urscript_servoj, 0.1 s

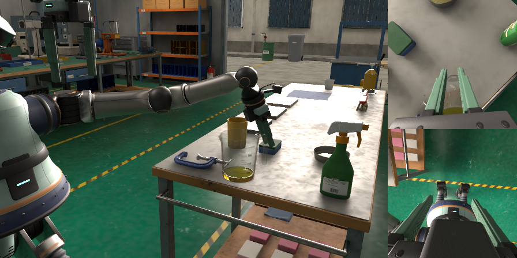R joints 160 -12 -133 46 -7 111 -135, 347 26 1199, 0 0 -100, 0 -100 0, 80. L joints 90 44 -59 39 51 -91 -141, 601 549 929, 26 29 -92, 76 -65 1, 21. Torso joints 217. Camera 894 -442 1297, -47 82 -31, 87 50 0
servoj([2.7857, -0.2126, -2.3230, 0.8046, -0.1278, 1.9380, -2.3548]) # right
rq_move(0) # right
servoj([1.5736, 0.7607, -1.0362, 0.6806, 0.8853, -1.5810, -2.4657]) # left
rq_move(187) # left
set_torso([0.217])

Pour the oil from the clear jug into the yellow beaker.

rq_move(254) # left
